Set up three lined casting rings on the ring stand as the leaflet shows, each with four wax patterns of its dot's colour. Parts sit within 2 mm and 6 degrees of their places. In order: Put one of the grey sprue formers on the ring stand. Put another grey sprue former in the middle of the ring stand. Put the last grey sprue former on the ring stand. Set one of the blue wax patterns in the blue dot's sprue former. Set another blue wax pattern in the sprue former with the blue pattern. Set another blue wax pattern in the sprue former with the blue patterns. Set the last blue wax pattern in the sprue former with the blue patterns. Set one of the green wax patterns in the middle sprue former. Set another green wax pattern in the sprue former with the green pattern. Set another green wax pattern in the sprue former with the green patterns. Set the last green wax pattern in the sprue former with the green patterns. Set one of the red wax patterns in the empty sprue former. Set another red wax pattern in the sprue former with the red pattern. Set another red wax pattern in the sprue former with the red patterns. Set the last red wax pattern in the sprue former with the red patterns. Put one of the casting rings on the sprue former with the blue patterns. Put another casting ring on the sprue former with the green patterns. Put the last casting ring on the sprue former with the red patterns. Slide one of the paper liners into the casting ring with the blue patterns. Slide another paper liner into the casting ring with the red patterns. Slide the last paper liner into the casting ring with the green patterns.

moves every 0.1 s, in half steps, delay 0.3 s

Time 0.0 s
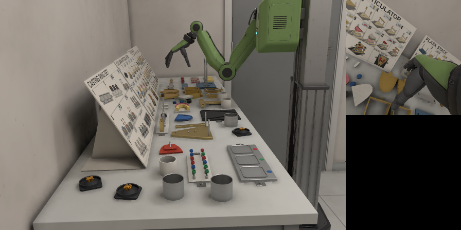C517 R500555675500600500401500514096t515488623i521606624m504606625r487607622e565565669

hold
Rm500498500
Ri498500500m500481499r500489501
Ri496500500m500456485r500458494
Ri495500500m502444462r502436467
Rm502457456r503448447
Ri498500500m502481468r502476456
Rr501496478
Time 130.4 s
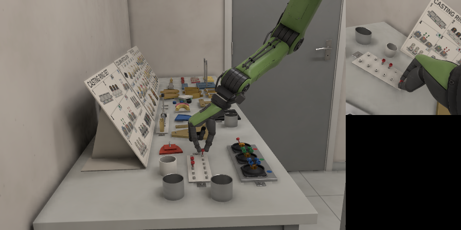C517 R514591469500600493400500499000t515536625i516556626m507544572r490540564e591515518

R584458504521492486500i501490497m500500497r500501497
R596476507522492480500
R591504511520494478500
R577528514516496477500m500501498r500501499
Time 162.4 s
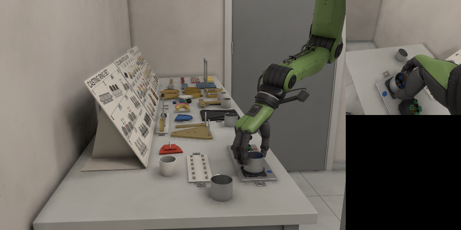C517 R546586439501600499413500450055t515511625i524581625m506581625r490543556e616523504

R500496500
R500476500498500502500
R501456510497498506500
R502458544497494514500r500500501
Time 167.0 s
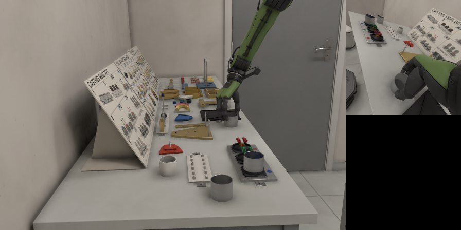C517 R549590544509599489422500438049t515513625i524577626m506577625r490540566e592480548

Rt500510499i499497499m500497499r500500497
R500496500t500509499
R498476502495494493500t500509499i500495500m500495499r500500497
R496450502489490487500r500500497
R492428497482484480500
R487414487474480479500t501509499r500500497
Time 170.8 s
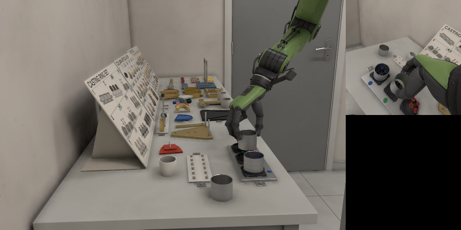C517 R546578458503599490405500467046t515514624i524576625m506576625r490542556e610509528

R500518498506494501500
R500514498
R500510500
R500506500
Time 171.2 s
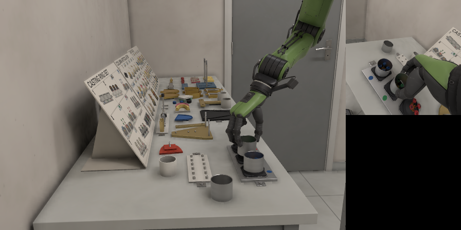C517 R546583457502600496408501461046t515514624i524576625m506576625r490542556e612512524

R500504500500498500500
R502502496
R503500494500500500500
R500502500494506497500
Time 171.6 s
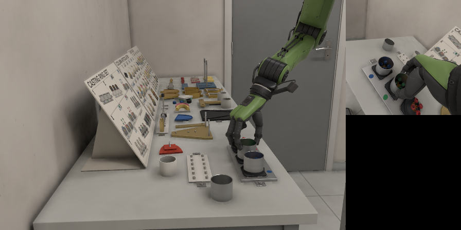C517 R546585457502600496408501460046t515514624i524576625m506576625r490542556e612513523

R499504506488514497500
R499506508488514497500
R497506508490508499500
R498504504496504500500
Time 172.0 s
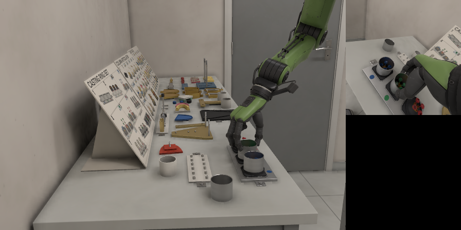C517 R546585457503600494407500463046t515514624i524575625m506576625r490542556e612513523

hold
hold
hold
Rt501505500i500498500m500498500r500501500
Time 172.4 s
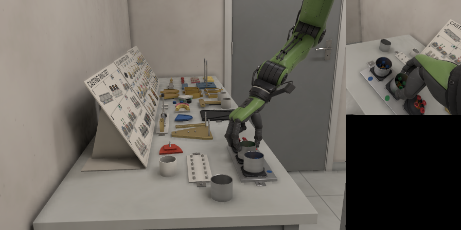C517 R545586458504599488405500468046t515514624i524575625m506576625r490542556e612512524

Rt500501500i500500501m500500501r500500499
Rt500498500i500502500m500502500r500499500
Rt500497500i500503500m500503500r500499500
Rt500496500i500504499m500504499
Rt500494500i500508500m500508500r500500503
Rt500496500r500499505
Rt500498500r500499507
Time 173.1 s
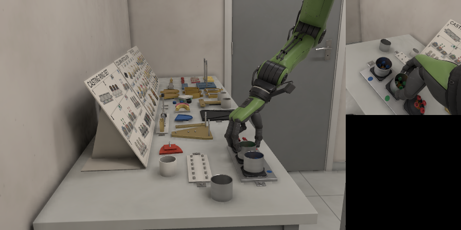C517 R545586458504599488405500469051t516512625i524578626m506578626r490542556e612512524

Rr500499506
Rr500500505
R502488498r500500503
R502466498
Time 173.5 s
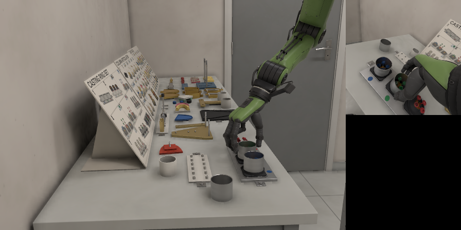C517 R545586458504599488405500468063t515507625i524585626m506585626r490540562e612512524

R492450483502496504500
R478448458503492508500
R465456432503490510500
R458468417503492510500
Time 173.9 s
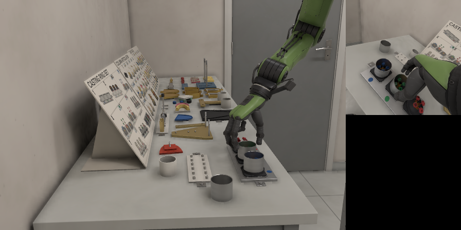C517 R546583458504599488405500469063t515507625i524585626m506585626r490540565e611510526

R453480409503492506500
R453488409504492504500
R451492409504490502500
R451496409506488501500
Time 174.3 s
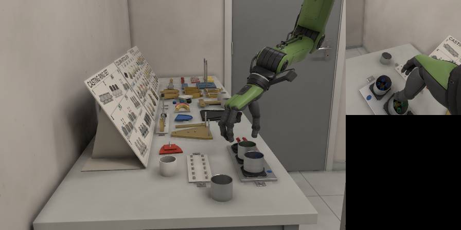C517 R537573443497600490408494462063t515507625i524585626m506585626r490540566e608520511

R452506413508486499500
R456518421508486497500
R468528441508488497500
R483532468506492497500
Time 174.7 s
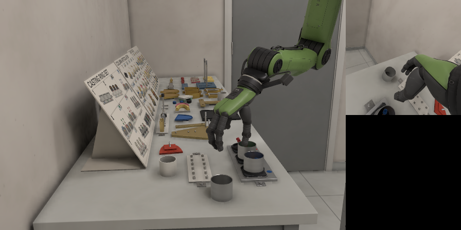C517 R528572426497600494410494456063t515507625i524585626m506585626r490540566e603527493

R495528489
hold
R502502502500500500500
hold
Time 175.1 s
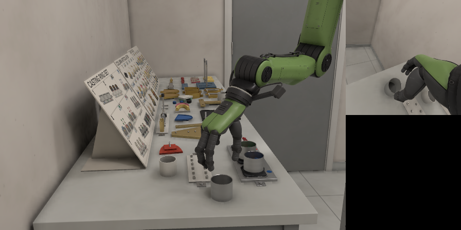C517 R521578413500600500415500448063t515508625i524585626m506585626r490540566e595529477

hold
R498524498
R498546498500498500500
R500550498
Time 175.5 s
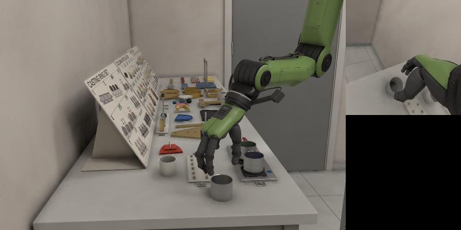C517 R521579414500600500415500448063t515508625i524585626m506585626r490540566e595529477

R500540498
R500524500
hold
hold
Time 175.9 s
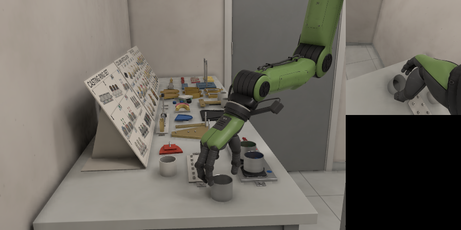C517 R521588413500600500415500447063t515508625i524585626m506585626r490540566e595529475

hold
Rt500505500i500496500m500495500
hold
Ri500496500m500495500
Rt499504500i500495500m500494500
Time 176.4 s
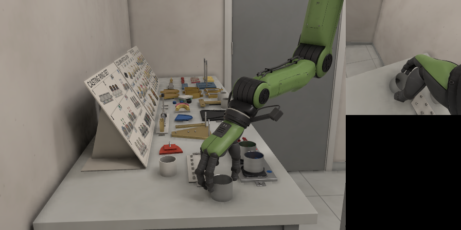C517 R521589413500600500415500447063t515508625i524585626m506585626r490540566e595529475

Rt499504500i500495500m500494500
Rt500504500i500495500m500494500
Rt500499500i500494500m500499500
Ri500494500
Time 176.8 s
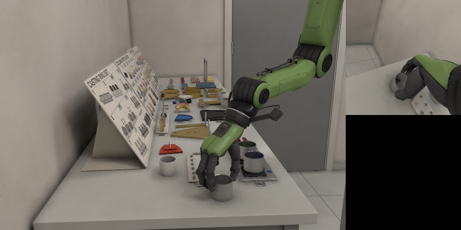C517 R521589413500600500415500447051t515513625i524579626m506578626r490540566e595529475

Rt500504500i500499500m500497499
Rt501511499i499498499m500495498r500500498
R500488500t501512499r500500497
R500464498i499496499m500495499
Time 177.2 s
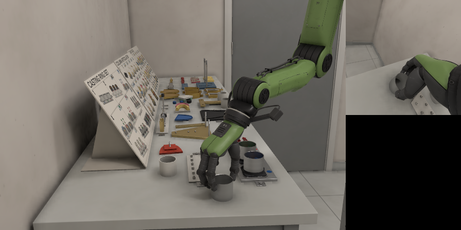C517 R521589413500600500415500447049t515512625i524575626m506576626r490540566e595529475

R500434500500502502500r500500497
R502412504498504502500m500494499r500500497
R511416527495506506500
R528440563493508511500r500500497
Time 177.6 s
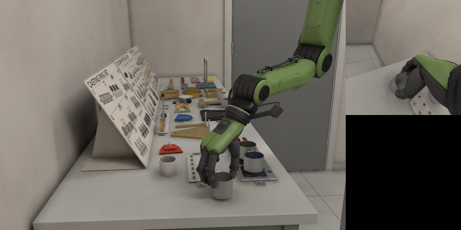C517 R521584413500600500415500447046t515514625i523576625m506576625r490540563e595529476

R539466590493506513500
R544480603495502514500
R544490605497498512500t500510499r500501498
R542496601499494508500
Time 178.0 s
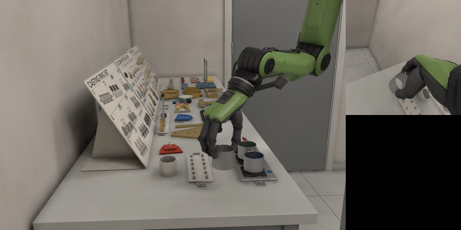C517 R524569422494600496413493451046t515514625i523576625m506575625r490540559e601527492

R541500598502490504500
R538502600504488498500r500501499
R538504602509484495500
R538508600511482489500
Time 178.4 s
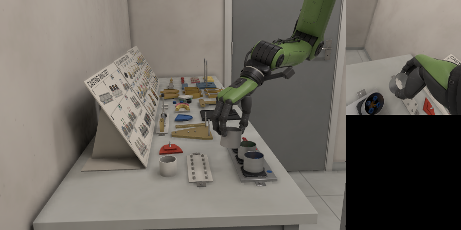C517 R533567444486599494415485449046t515514625i523576625m506575625r490541557e604514522

R537516594512484485500
R534526588510486483500
R526532567505494486500
R515534536499508492500
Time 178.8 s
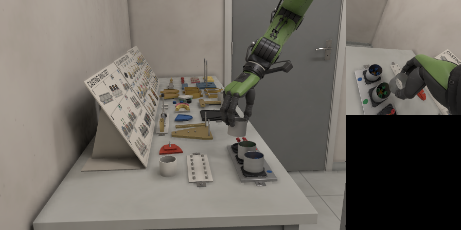C517 R541568465492600498421493439046t515514625i523576625m506575625r490542556e593490543

R507528513496512498500
hold
R500502500500502500500
hold
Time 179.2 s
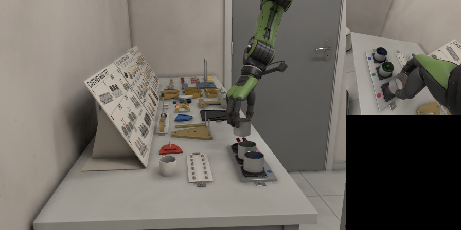C517 R546576477500600500421500438046t515514625i523576625m506575625r490542556e593485546

hold
R496504500502504500500
R496506498504508500500
R498510496506506503500
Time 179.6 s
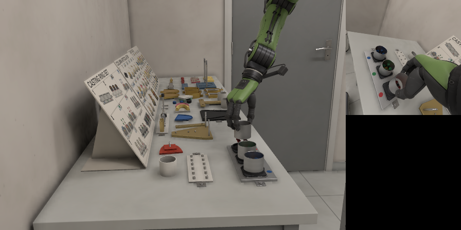C517 R546576477500600499420500440046t515514625i523576625m506575625r490542556e594486546

R500514496508500505500
R500518498508496505500
R502520496507492507500
R502520496508492505500
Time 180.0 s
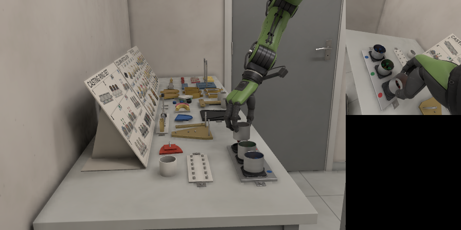C517 R545578477499600503418501443046t515514625i523576625m506575625r490542556e598491543

R502518496506496505500
R502514498t499509499i500496500r500501499
R500510500
R498506500
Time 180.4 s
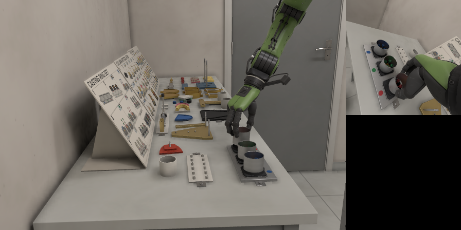C517 R546583477495600508421501439046t515514625i523576625m506575625r490542556e603496540

R500504500500502500500
R502502498
R502502496498502500500
R500504500494510497500
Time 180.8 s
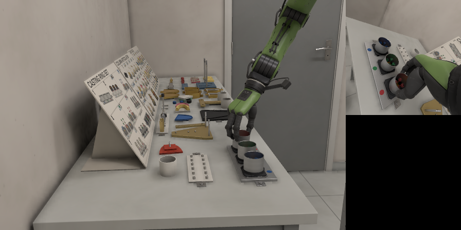C517 R546585477494599508421501439046t514514624i524575626m506575625r490543555e604498539

R497506506491518493500
R495508508491518493500
R495508508492514495500t502510499m500496499
R498508504496508498500
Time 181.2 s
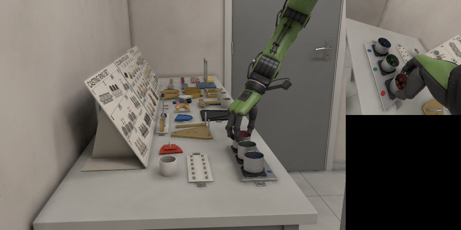C517 R546585476496600507419500441046t514514624i524575626m506575625r490543555e604498538

hold
R498504502
hold
Rt501507499i499497499m500497499
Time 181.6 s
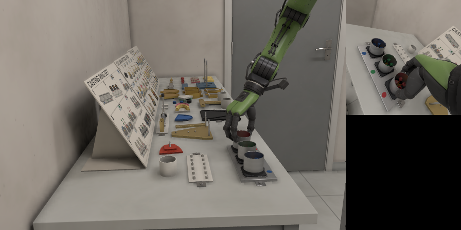C517 R546586477500600501413500450046t514514624i524575626m506574625r490543555e604498538

Rt500503500i500499500m500499500
Rt500499500i500501500m500501500
Rt500498500i500502500m500502500
Rt500497500i500503500m500504500
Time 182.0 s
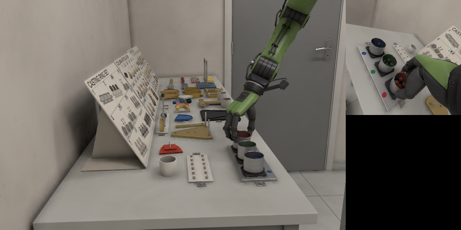C517 R545586477500600501413501450046t515514624i524575626m506574625r490543555e604498539

Rt500496500i500504500m500505500
Rt500494500i500509500m500509500r500498504
Rt500497500i500507500r500499505
Rt500499500r500500507
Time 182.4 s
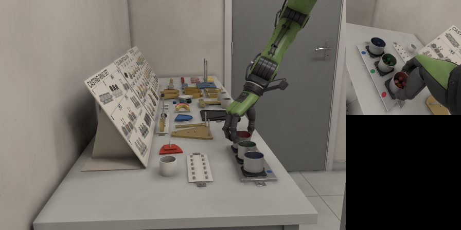C517 R545586477500600501413501450052t515511624i524578626m506577625r490543555e604498538

Ri499501500r500499506
R500496500t500501500r500499505
R500476500500500498500r500498503
R494456495502500498500r500499502
